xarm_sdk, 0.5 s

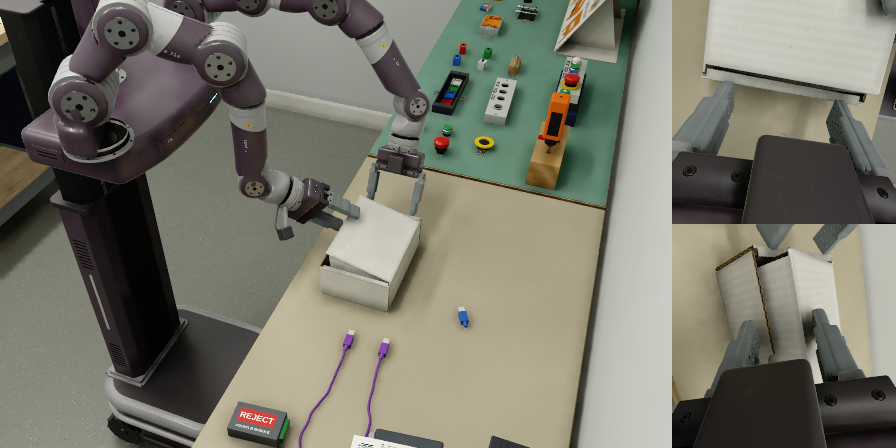R 472 23 95, 73 39 -56, 62 -2 78, 52. L 547 117 83, 0 -44 -90, -100 1 0, 90. Base. Camera 855 -1011 1059, -27 70 -66, 93 36 0
right.set_servo_cartesian([472.2, 23.3, 94.7, 125.8, -15.2, 107.7])
right.set_gripper_position(472)
left.set_servo_cartesian([546.7, 117.4, 82.6, 179.8, -26.1, -90.2])
left.set_gripper_position(811)
base.move(0.0, 0.0, 0.0)

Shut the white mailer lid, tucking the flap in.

right.set_servo_cartesian([490.6, 22.6, 124.0, 132.0, -15.8, 106.4])
right.set_gripper_position(499)
left.set_servo_cartesian([546.2, 115.1, 76.7, 180.0, -26.0, -90.2])
left.set_gripper_position(810)
base.move(0.1, -0.1, 0.0)
